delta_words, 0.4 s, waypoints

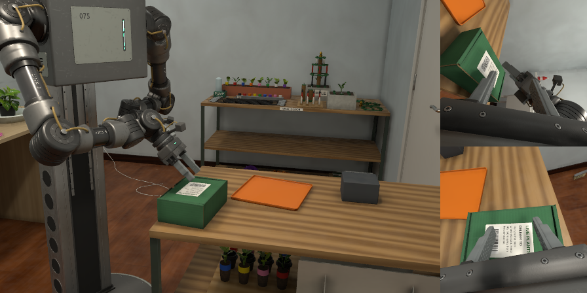R -78 450 1264, 68 72 -13, -18 0 -98, 66. L -152 393 1409, 68 22 -70, -15 -89 -43, 60. Base. Camera 1350, 0 28 96, 100 -2 0

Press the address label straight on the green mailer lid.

R left 63 up 43 near 59 tipaway 0 L right 0 tipaway 0 B500500500
